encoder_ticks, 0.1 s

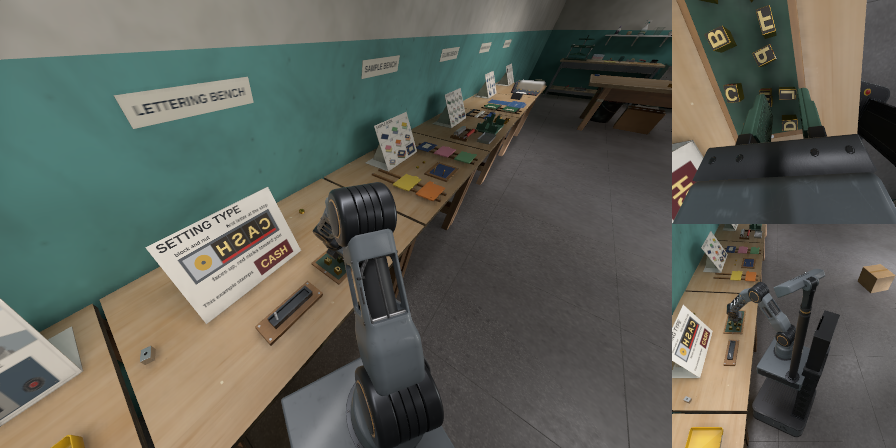R joints 8 35 107 -41 36 91, 518 -137 80, 9 -40 -91, -91 -40 9, 34. Torso joints 516. Base. Camera 16 131 732, 68 -31 -66, -42 -91 0
2138,2450,3261,1584,2463,3078,34,516,0,0,2048

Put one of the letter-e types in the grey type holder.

2148,2457,3239,1658,2480,2911,34,516,0,0,2048
